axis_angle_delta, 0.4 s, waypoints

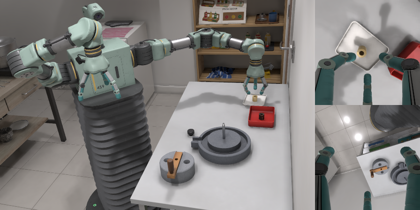R 439 -108 394, 0 0 -100, 0 100 0, 142, tips 0 -82 147, 71 41 147, -71 41 147. L 296 728 77, 0 0 -100, 94 34 0, 56, tips 0 36 147, 31 -18 147, -31 -18 146. Base. Camera 1614 -349 953, -82 32 -48, 42 90 -11

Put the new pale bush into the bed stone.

right position: 0.1 0.0 0.0; rotation: 0.99 0.13 0.01 0.1
left position: -1.3 0.6 -0.1; rotation: -0.10 0.96 0.26 0.1; gripper: 5.6; thumb: 0.0 0.0 -0.1; index: 0.0 0.1 0.0; middle: 0.0 0.0 0.0
base: 0.0 0.0 0.0
